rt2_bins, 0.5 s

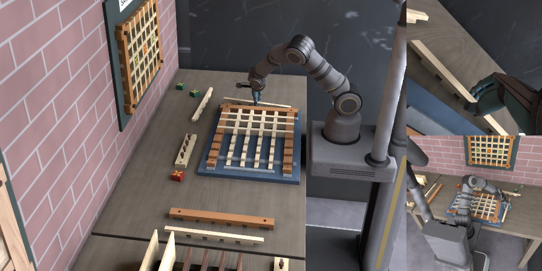R 415 -289 6, 1 0 -100, -11 -99 0, 12, tips 13 27 105, 18 51 105, 4 51 106. Base. Camera 275 1659 1072, 17 -83 -54, -98 -18 -2

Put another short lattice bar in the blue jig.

0 128 135 174 128 128 129 255 128 128 128 128 128 128 128 128 128 128 128 128
